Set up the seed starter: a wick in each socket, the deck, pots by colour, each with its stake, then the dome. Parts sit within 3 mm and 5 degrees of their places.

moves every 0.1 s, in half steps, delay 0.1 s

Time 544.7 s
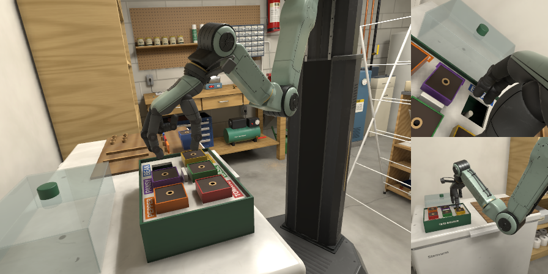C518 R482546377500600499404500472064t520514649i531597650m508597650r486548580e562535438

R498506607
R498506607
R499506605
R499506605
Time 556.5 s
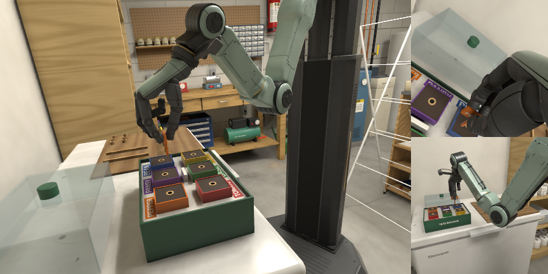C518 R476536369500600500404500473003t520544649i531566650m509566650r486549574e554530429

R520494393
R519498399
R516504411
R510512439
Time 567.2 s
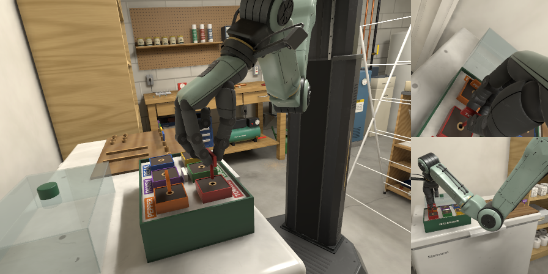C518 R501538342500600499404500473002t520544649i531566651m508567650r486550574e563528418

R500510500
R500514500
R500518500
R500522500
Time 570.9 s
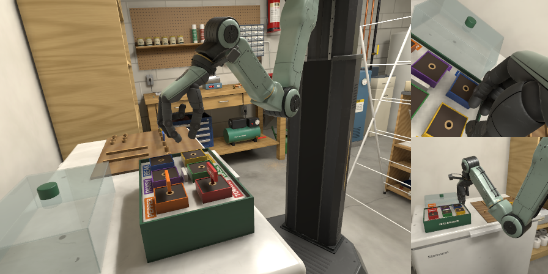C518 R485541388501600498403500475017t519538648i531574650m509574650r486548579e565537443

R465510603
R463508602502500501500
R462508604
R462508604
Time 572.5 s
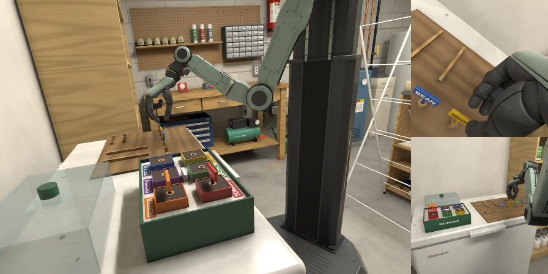C518 R452549480500600499404500473017t519538648i531574650m509574650r486548579e553535471

R464510600502500501500
R465512596
R470512585
R479512561
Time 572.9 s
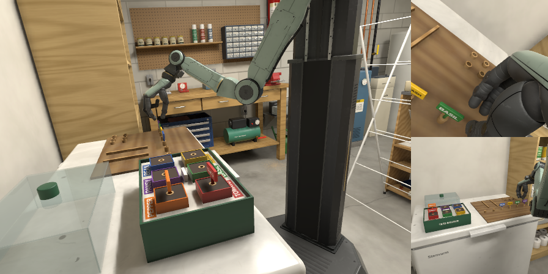C518 R444552502500600499404500473017t519538648i531574650m509574650r486548579e544530481

R490512533
R497508512502500501500
hold
hold
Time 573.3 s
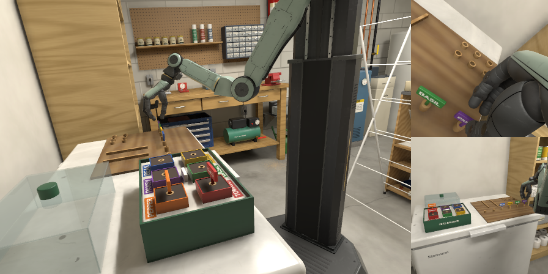C518 R442554509500600500404500473017t519538648i531574650m509574650r486548579e541527486

hold
hold
hold
R501500498
hold
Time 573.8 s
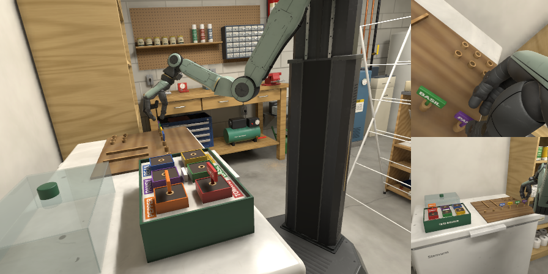C518 R442554508500600500404500473017t519538648i531574650m509574650r486548579e541527485

hold
hold
R500522500t500502500i500498500m500497500
R500540500t500503500i500496500m500495500
R500530500i500496500
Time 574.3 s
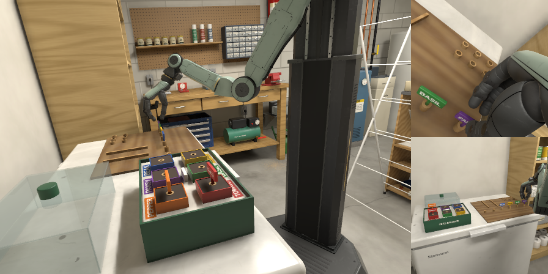C518 R442556508500600500404500473016t519538648i531574650m509574650r486548579e542528485

Rt500503500i500496500m500495500
Rt500503500i500496500m500495500
Ri500496500m500495500
Rt500503500i500495500m500495500
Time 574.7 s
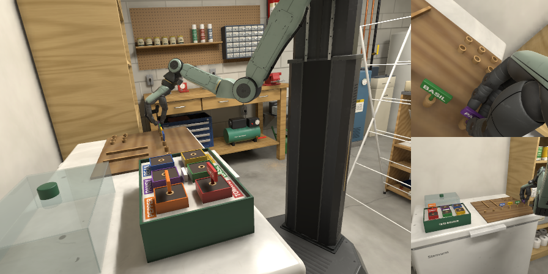C518 R442559508500600500404500473007t520542648i531569650m509567650r486548579e543528485

Rt500499500i500495500
R500496500t500501500i499500500m499499500
R500486500t500504499i499500499m499499499r500500498
R500470500r500500497
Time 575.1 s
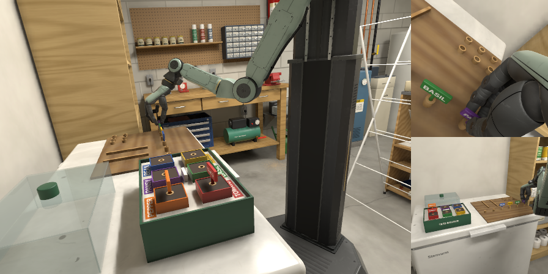C518 R442559508500600500404500473004t519541649i531565650m508564650r486548579e543528485

R501454498t501505499i500498500m500498499r500500496
R504446486i500497500m500497499r500500497
R508446468t500504499i500497499r500501497
R514454439
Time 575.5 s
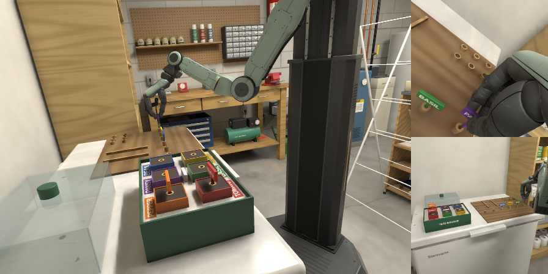C518 R442550507500600500404500473003t520543649i531566650m508564650r486548575e541527485

R519464414
R523476401
R523486396
R523492396
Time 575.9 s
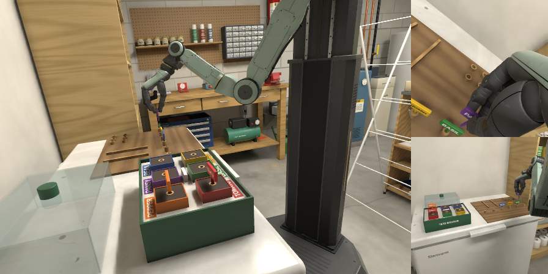C518 R446542490500600500404500473002t519543649i531565650m508564650r486549574e543530478

R523494394
R525494395
R524494397
R523496396
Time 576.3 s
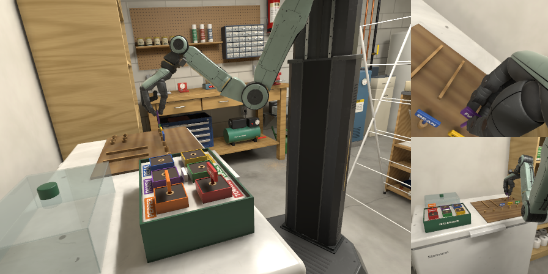C518 R452540467500600501404500473002t519543649i531565650m508564650r486549574e548533469

R523496396
R524496397
R523496396
R523496394
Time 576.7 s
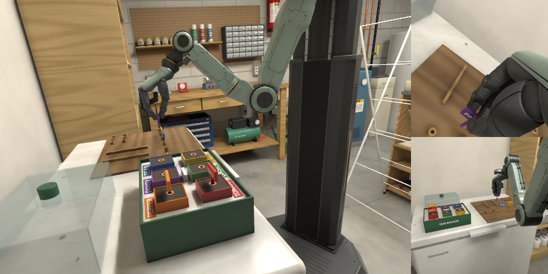C518 R457539444500600501404500473002t519543649i531565650m508564650r486549574e552535460

R525496395
R524496397
R523494396
R523494396
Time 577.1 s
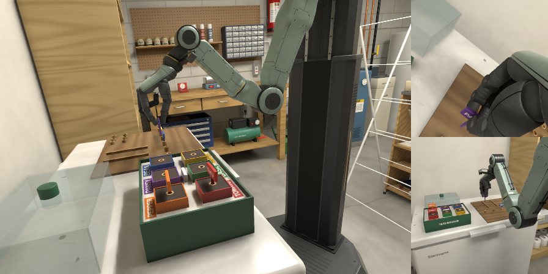C518 R462538421500600501404500473002t519543649i531565650m508564650r486549574e554535452

R523496396
R523496394
R525494395
R524494397
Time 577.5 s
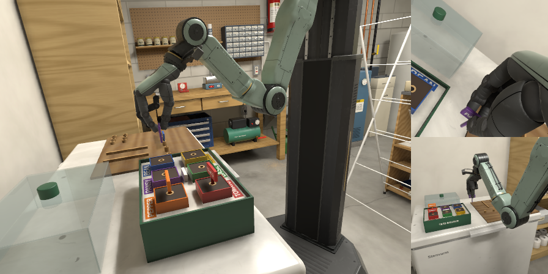C518 R467537398500600501404500473002t519543649i531565650m508564650r486549574e553534443

R523494396
R523496396
R524498397
R523498405
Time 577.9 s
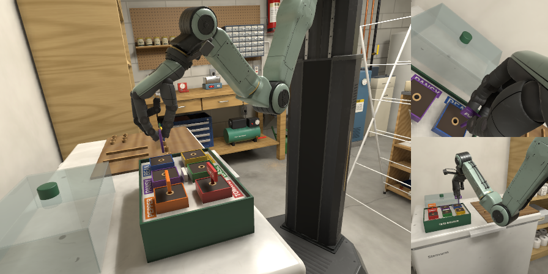C518 R472536375500600501404500473002t519543649i531565650m508564650r486549574e552530432

R520500417
R513506442
R507508470
R502506490
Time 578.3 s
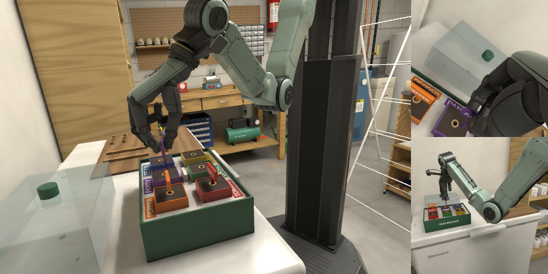C518 R477537357500600501404500473002t519543649i531565650m508564650r486549574e552527423

hold
hold
R500500500500502500500
hold
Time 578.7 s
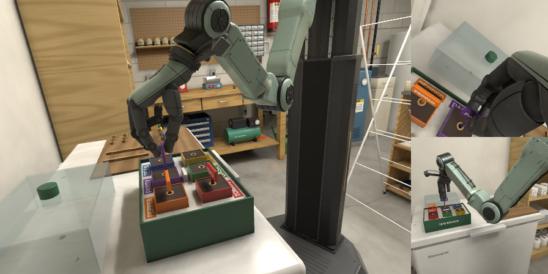C518 R477538355500600500404500473002t519543649i531565650m508564650r486549574e552527422

R500502500501496503500
R498504499502488505500
R498506499503488503500
R500506500
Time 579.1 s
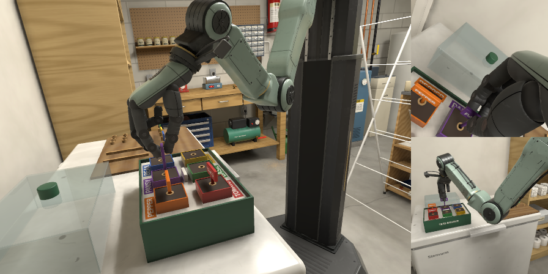C518 R477538355498600501405499470002t519543649i531565650m508564650r486549574e553527423

R500510500500498500500
R500514500
R499520502
R500524500
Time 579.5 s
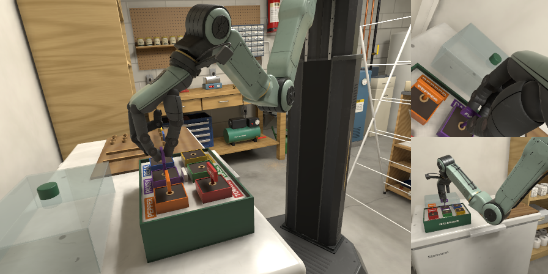C518 R477540355498600502406498467002t519543649i531565650m508564650r486549574e554528424

R500522500
hold
hold
hold
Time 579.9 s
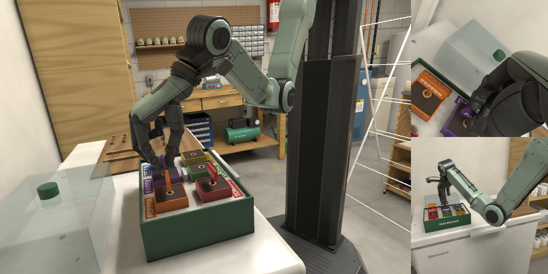C518 R476544355498600502406498467002t519543649i531565650m508564650r486549574e555529425

Rt500502500i500499500m500499500
Rt500501500i500499500m500499500
Rt500499500i500501500m500501500
hold
Rt500499500i500502500m500501500
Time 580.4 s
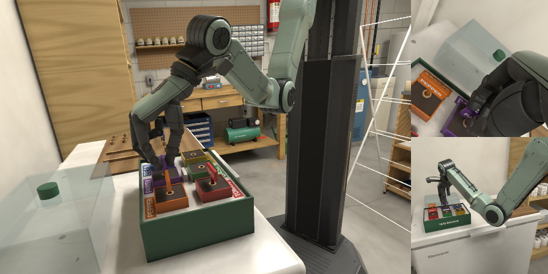C518 R476544355498600502406498467004t519542649i531566650m508565651r486549574e555529425

Rt500499500i500502500m500502500
Rt500495500i500505500m500505500
Rt500495500i500507500m500509499r500499503
Rr500499504
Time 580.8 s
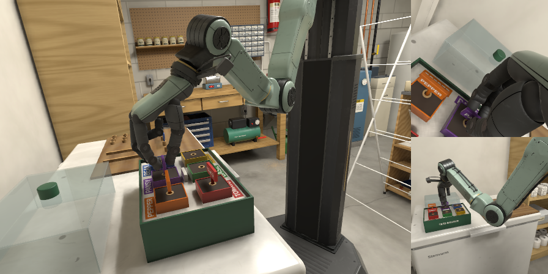C518 R477544355498600502406498467009t519540649i531569650m508567651r486549574e555529425

Rt501500500r500499505
hold
Rt500501500
hold
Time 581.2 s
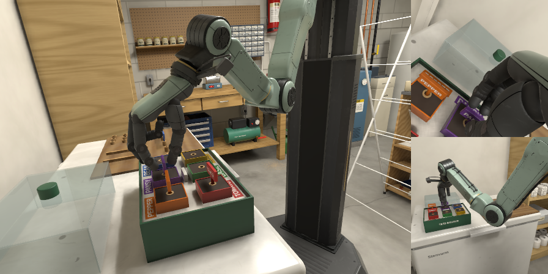C518 R477544355498600502406498467018t520537649i531574650m508575650r486548579e555529425

hold
hold
R500482500r500500501
R500468504
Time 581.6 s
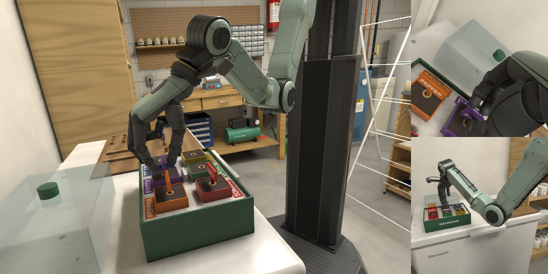C518 R477544355498600502406498467018t519538649i531574650m508575650r486548579e555529425

R495470520
R491482544
R484494574
R479502596500502500500
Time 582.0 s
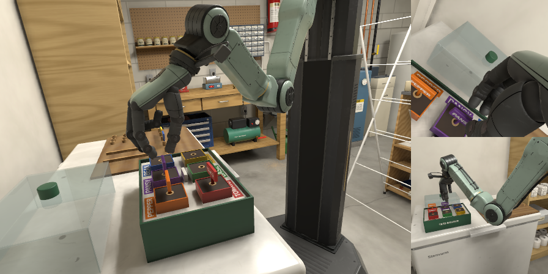C518 R476539360497600501406498467018t519538649i531574650m508575650r486548580e553529426

R477506606
R476508608501502498500
R476512608
R477512606
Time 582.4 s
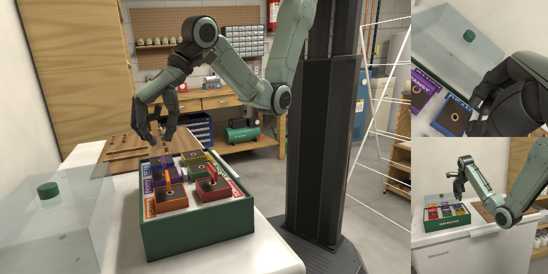C518 R471540382498600501405498468018t519538649i531574650m508575650r486548580e555533438

R477510606500502500500
R476510608
R478512608
R477512606501502498500
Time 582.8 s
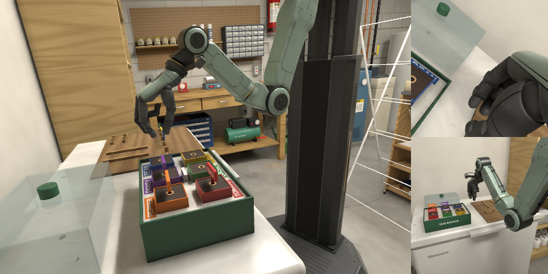C518 R465542406498600500405498469018t519538649i531574650m508575650r486548580e557536448

R477512606
R477512606
R476512608500502500500
R476512608
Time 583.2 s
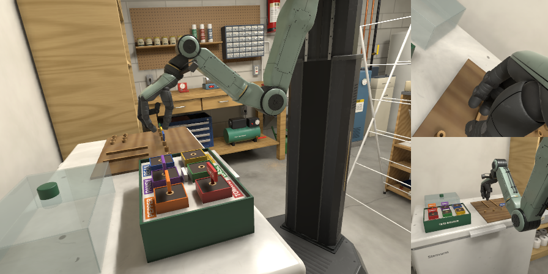C518 R460545429499600500405499469018t519538649i531574650m508575650r486548580e558537456

R478510607
R477510606502502501500
R477512606
R477512606501502498500
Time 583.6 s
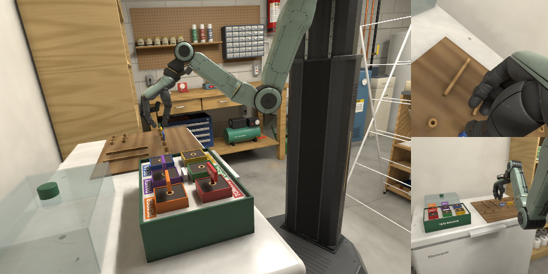C518 R455547453499600500405499470018t519538649i531574650m508575650r486548580e556536464

R478512608
R477512606
R479514600502504501500
R481514590
